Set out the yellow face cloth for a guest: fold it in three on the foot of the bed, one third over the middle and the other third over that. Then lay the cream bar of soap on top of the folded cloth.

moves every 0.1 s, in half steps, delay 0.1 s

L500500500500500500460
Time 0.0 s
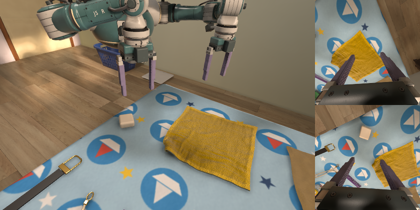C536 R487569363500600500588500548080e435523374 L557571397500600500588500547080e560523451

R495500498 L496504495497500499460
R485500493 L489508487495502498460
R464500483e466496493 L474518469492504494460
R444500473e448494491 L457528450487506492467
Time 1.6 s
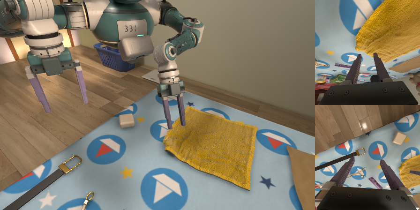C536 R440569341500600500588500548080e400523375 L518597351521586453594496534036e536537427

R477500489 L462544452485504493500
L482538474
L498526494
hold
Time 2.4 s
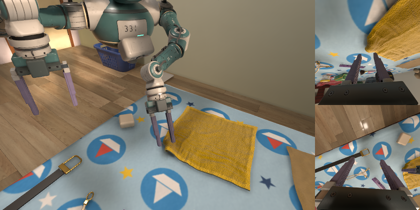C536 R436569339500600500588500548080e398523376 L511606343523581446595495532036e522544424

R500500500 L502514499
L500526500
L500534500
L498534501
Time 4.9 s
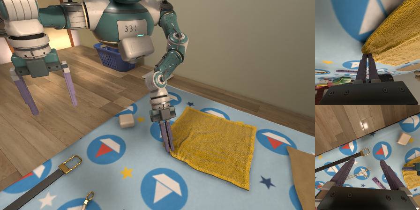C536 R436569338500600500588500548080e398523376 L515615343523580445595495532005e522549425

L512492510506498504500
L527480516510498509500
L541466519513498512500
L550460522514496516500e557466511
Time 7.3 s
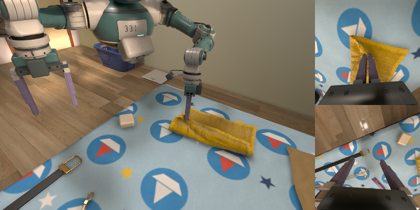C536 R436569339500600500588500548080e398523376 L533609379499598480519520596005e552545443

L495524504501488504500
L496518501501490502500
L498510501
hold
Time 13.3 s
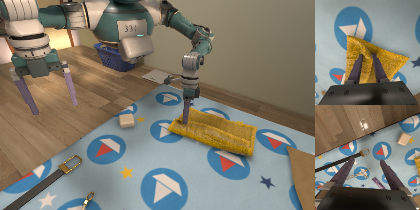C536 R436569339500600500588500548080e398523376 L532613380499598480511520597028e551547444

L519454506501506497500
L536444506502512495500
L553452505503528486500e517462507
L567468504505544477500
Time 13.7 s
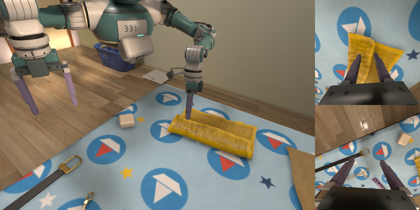C536 R436569339500600500588500548080e398523376 L535605381500598480515519597044e554544445

L579480501505554473500
L589484500505556473500
L590486497505556473500
L584486498505552473500
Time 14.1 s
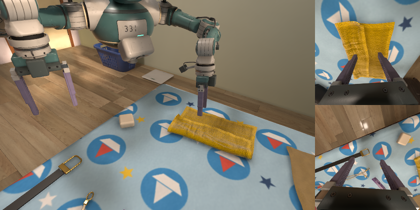C536 R436569339500600500588500547080e398523376 L550600381510598482548512587064e556538446

L563488499503540480500
L542492500503526486500
L521496499502512493500
hold
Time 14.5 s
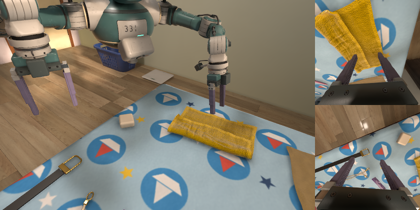C536 R436569339500600500588500548080e398523376 L563598381518596480571501570064e558536448

hold
hold
hold
L491504510501498502476
L478506523502492506500
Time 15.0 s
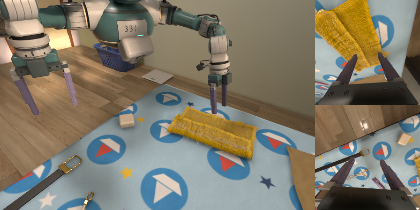C536 R436569339500600500588500548080e398523376 L564597381519596480572500569064e558536448

L460512544505484513500
L443516561507478519500
L427518575510474522500e517504536
L423522581511470524500
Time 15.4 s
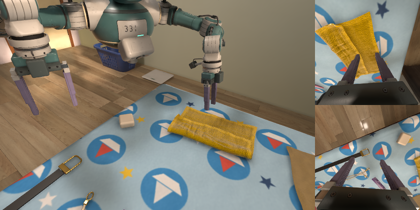C536 R436569339500600500588500548080e398523376 L555600390512598485564504577043e560537452

L428528577511472524500
L438534565509476520500
L461536539507486513500
L485534516
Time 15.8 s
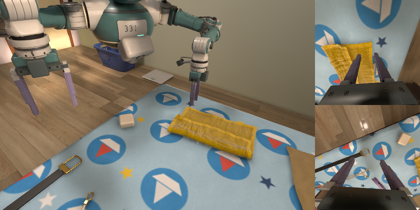C536 R436569339500600500588500548080e398523376 L542605404501600492549507587040e563539459

L496522501
L499508498
hold
hold
L503510501
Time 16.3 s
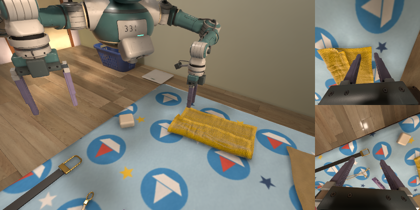C536 R436569339500600500588500548080e398523376 L541609405500600493548507587040e562542460

L503522503500502500500
L504532505500504500500
L502532506
L501530504
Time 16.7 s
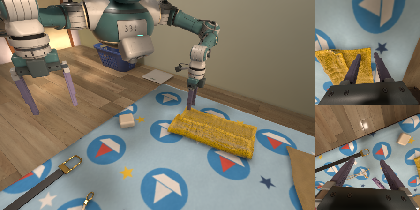C536 R436569339500600500588500548080e398523376 L542613405499600493550507587040e562543460

L501524502
L500514500
hold
hold
L499506498498500501490
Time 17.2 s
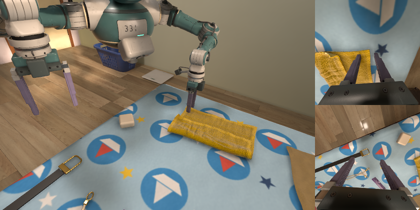C536 R436569339500600500588500548080e398523376 L542616406499600493550506587041e562545460

L499504496498500501480
L498504494
L495504493498500501469
L495504493
L497504497500500500490
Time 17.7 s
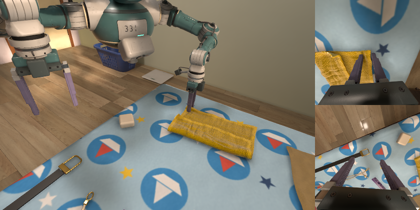C536 R436569339500600500588500548080e398523376 L541616404499600492550508586022e561545460

L500504500502500499491
L501504504502500499495
L501504504502500499495
L498504501500500500493
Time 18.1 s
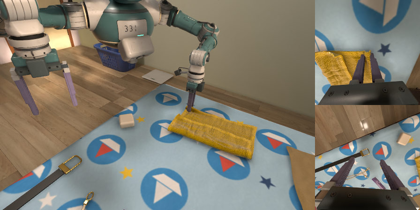C536 R436569339500600500588500548080e398523376 L541616404499600492550507586016e561545459

L497504499500500500492
hold
hold
hold
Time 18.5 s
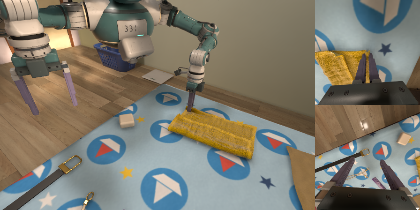C536 R436569339500600500588500548080e398523376 L541616403499600491550508586007e561545459

hold
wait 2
L505494496503492497500
L508482487503484497500
L515464469502470495500
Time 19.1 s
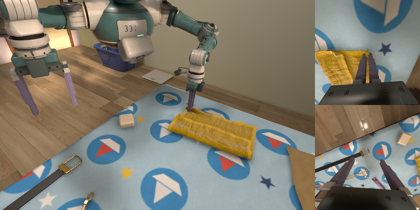C536 R436569339500600500588500548080e398523376 L541616403500600492548507588006e561545459

L519450451504460492500
L521448433503450490500e472476434
L519456423502448489500e460476425
L512468421502452487500e448480421
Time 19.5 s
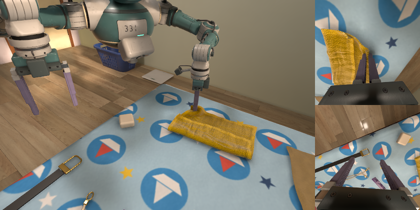C536 R436569339500600500588500548080e398523376 L545607393506600495522503598006e558542450

L502480423502462487500e436488421
L490488429500474489500e432488429
L478492440499488492500
L469494454500502494500
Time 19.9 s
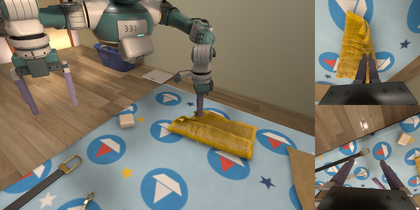C536 R436569339500600500588500548080e398523376 L544603378514599500498501600006e546539435

L464494464501514497500
L460494472500518500500
L460492476500520500500
L460492483500522500500
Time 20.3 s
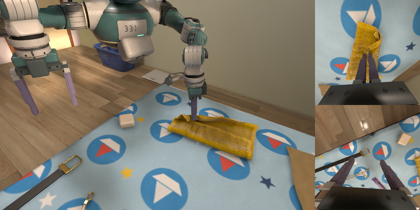C536 R436569339500600500588500548080e398523376 L537602372516599499506500600006e536538427

L460492489502526499500
L459500491502528499500
L459508493502532499500
L464518496503532501500
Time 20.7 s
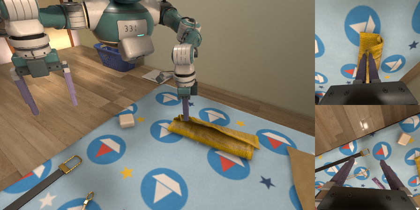C536 R436569339500600500588500548080e398523376 L529601369516599497524499597006e532537425

L470526498504530501500
L477530500504526501500
L479530501502522499500
L488528502502516499500
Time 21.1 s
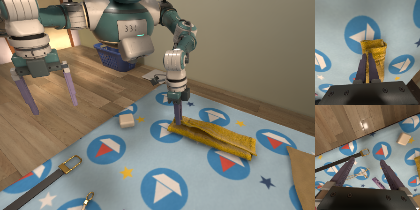C536 R436569339500600500588500548080e398523376 L523606369515599497542497591006e528539424

L492526503502510499500
L496516501
hold
hold
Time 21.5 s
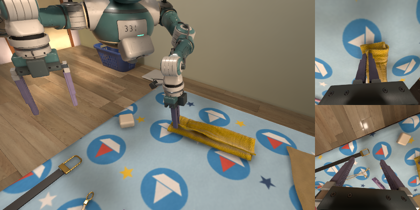C536 R436569339500600500588500548080e398523376 L522610369515599497548496588006e527542424

L500500500
hold
hold
L500500500500500500522
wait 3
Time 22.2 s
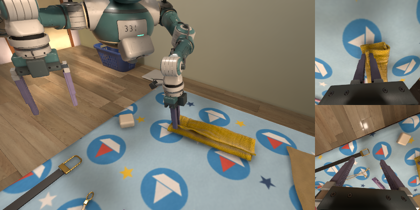C536 R436569339500600500588500548080e398523376 L522610369515599497548496588017e527542424

hold
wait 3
L500494500
L497484499
L489468498500502500540
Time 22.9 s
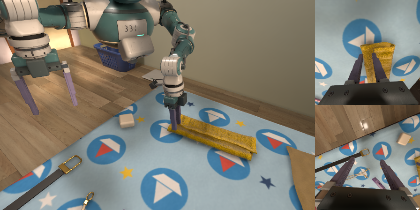C536 R436569339500600500588500548080e398523376 L522610369515599497548496588028e527542424

L472456499498504501540
L453458504496516499540e509480497
L434476511492534496540e513486502
L418494519490548495540
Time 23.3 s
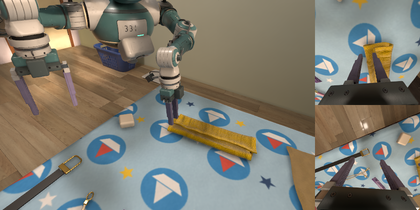C536 R436569339500600500588500548080e398523376 L517602369515599494551497586035e528538424

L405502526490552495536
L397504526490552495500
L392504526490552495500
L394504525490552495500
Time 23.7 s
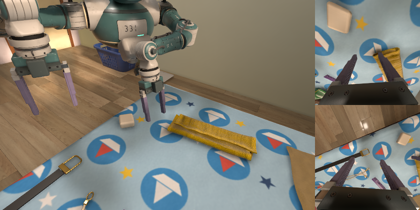C536 R436569339500600500588500547080e398523376 L499602373515597482577500564071e528539424

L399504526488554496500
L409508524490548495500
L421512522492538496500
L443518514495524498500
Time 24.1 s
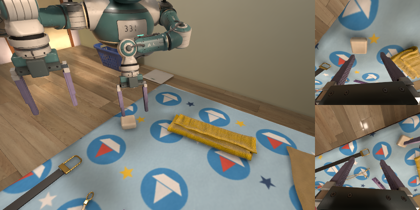C536 R436569339500600500588500548080e398523376 L480603378511595470594500534080e522540423

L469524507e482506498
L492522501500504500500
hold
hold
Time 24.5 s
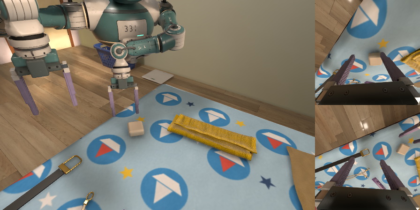C536 R436569339500600500588500548080e398523376 L472607380508594467597500524080e518542422

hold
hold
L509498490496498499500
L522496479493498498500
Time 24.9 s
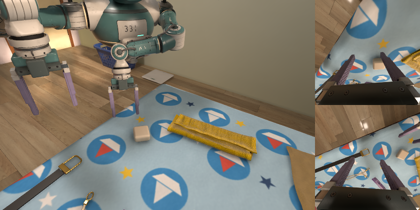C536 R436569339500600500588500548080e398523376 L472607380508594467597500523080e518542422

L544494457486498497500
L561494440481496494500
L568500429479496495500
L561510433482496496500
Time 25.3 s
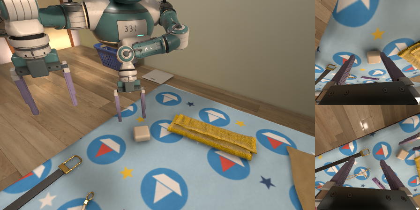C536 R436569339500600500588500548080e398523376 L481606371511590458597500526080e522541423

L541528447488498496500
L521542463
L506542475
L502532482
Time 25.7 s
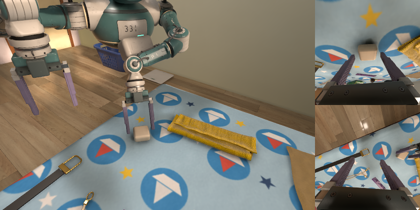C536 R436569339500600500588500548080e398523376 L489612361514587452596499527080e522544424

L503516490
hold
L500500500
L498500501498500501493
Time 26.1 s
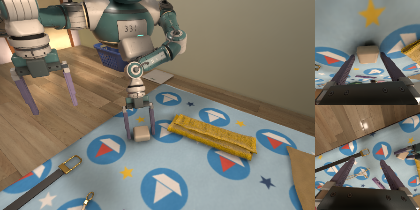C536 R436569339500600500588500548080e398523376 L489615360514587452596499527080e520547424

hold
hold
hold
L500500500500500500493
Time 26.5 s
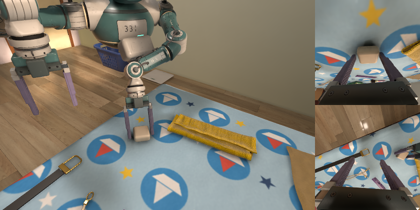C536 R436569339500600500588500548080e398523376 L489615360514586451596500527073e520547424

hold
L500500500500500500493
hold
L500500500501500502493
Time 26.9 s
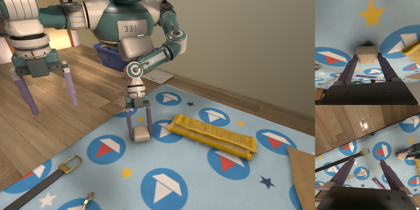C536 R436569339500600500588500548080e398523376 L489615360514586451596500527060e521547424

hold
L500500500500500500493
L500500500500500500504
hold
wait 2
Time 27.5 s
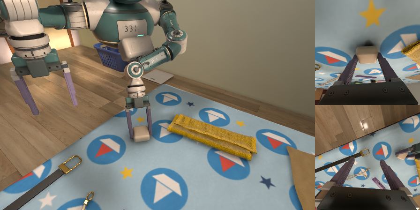C536 R436569339500600500588500548080e398523376 L489615360513586452596500527059e521547424

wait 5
L500488500e500486494
L500472500
L506446498
L517428500502496499500
L546434498502484499500
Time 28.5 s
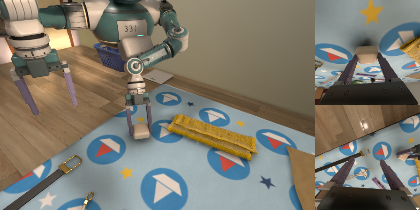C536 R436569339500600500588500548080e398523376 L489610360513587452596501527059e522543423

L578456500500470500500
L604480499500460500500
L613492500499458498500e540490516
L617498501499458498500e534492513
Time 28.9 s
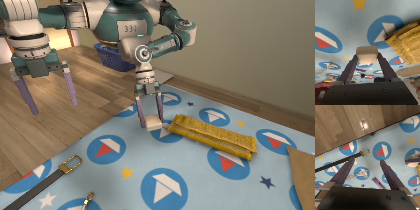C536 R436569339500600500588500548080e398523376 L502600360521587455591501542059e529538424

L617500501499458498500e533494516
L618502502500458500500
L618500502500458500500
L618500502500456500500
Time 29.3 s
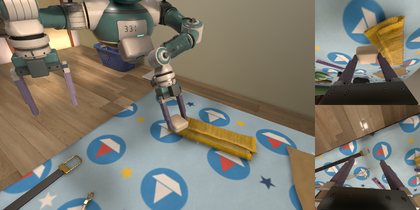C536 R436569339500600500588500547080e398523376 L525600360533587462575500566059e536537427

L613502502500456500500
L601512502499462498500
L581526501499472498500
L547538500499486498500
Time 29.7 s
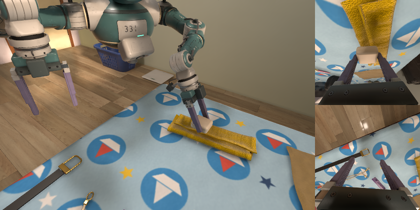C536 R436569339500600500588500548080e398523376 L547601360542587474553500585059e538538428

L519544500
L499538498
L497530499500500500500
L500516500
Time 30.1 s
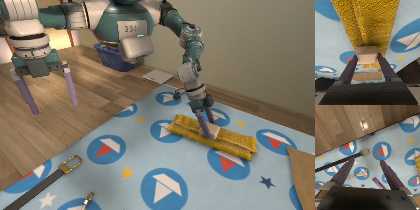C536 R436569339500600500588500548080e398523376 L553609360544587476548500588059e534543428

hold
hold
hold
L499490498492500503500
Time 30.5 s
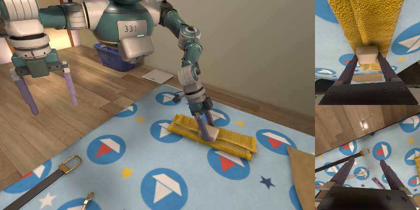C536 R436569339500600500588500548080e398523376 L553611361544587476548500588059e533544428

L501480497486500507500e543482519
L505472496477500513500e561480533
L506468494470500517500
L507472489465500521500
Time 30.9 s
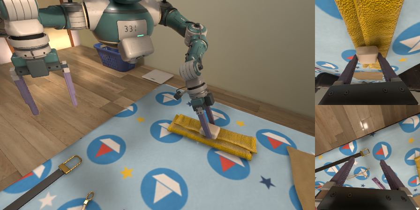C536 R436569339500600500588500548080e398523376 L553608360539586467547512587059e540542431

L508478487461500522500
L510488486462500520500
L510492486462500520500
L510500488464500519500
